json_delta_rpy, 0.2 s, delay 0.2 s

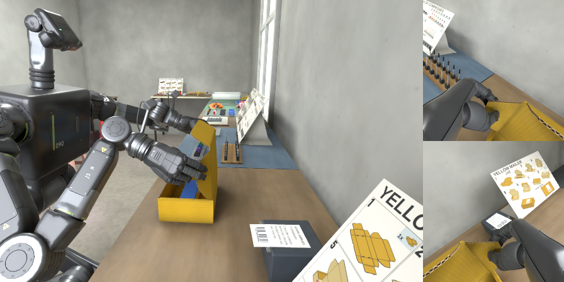R 558 -146 170, 64 51 -57, 62 -78 0, 0, tips 13 43 123, 23 55 125, 6 59 126, -10 41 57, -22 41 52. L 557 142 171, 65 -51 -57, -62 -79 0, 0, tips 13 -42 123, 23 -53 125, 7 -58 126, -10 -42 56, -22 -42 51. Base. Camera 644 -730 421, -9 96 -28, 100 10 0

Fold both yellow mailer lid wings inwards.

{"right": {"position": {"x": -2.5, "y": 14.0, "z": -0.5}, "rotation": {"roll": 0.0, "pitch": -0.2, "yaw": -2.0}, "index": {"index_x": -0.2, "index_y": -0.9, "index_z": -0.2}, "middle": {"middle_x": 0.3, "middle_y": 1.5, "middle_z": 0.3}}, "left": {"position": {"x": -2.4, "y": -14.5, "z": -0.3}, "rotation": {"roll": 0.0, "pitch": -0.2, "yaw": 2.0}, "thumb": {"thumb_x": 0.4, "thumb_y": 0.9, "thumb_z": 1.2}, "index": {"index_x": 0.1, "index_y": 1.1, "index_z": -0.5}, "middle": {"middle_x": -0.3, "middle_y": -1.3, "middle_z": 0.9}}}
